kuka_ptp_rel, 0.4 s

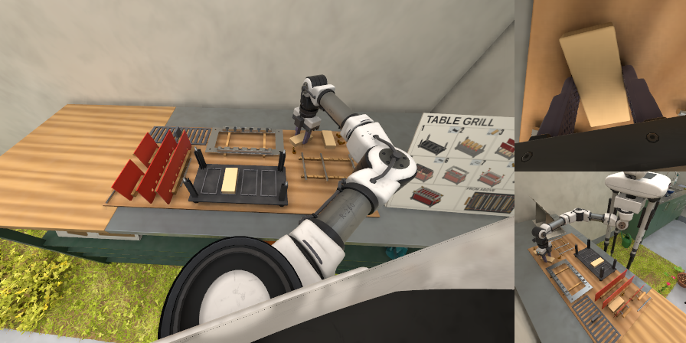R joints 73 92 -90 74 -88 91 -103, 739 -365 28, 0 0 -100, -97 -23 0, 44. Torso joints 613. Base. Head -16 53. Camera 241 -21 536, 58 -17 -80, -28 -96 0

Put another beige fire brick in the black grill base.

PTP_REL {A1 0.34, A2 3.04, A3 2.17, A4 0.52, A5 2.36, A6 2.88, A7 -0.11}
GRIP(31.5)
